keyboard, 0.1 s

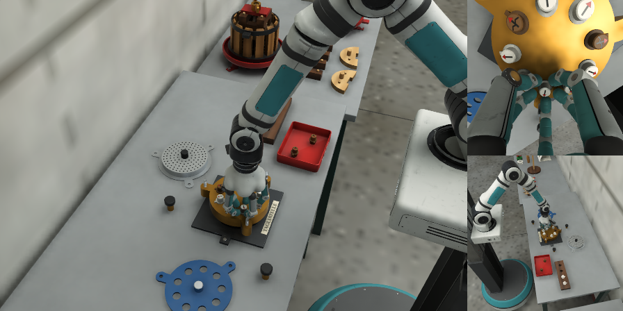R 40 931 780, 0 100 0, 84 0 -54, 25, tips 0 -21 146, 21 -7 146, 12 17 146, -11 17 145, -20 -7 146. Base. Camera 1010, 1 69 72, 100 -2 0

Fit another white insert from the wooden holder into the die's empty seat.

> d1 r10 w1 e1 z2 thumb 0 2 0 index -3 1 1 middle -1 -1 1 ring 3 -2 0 little 2 1 1
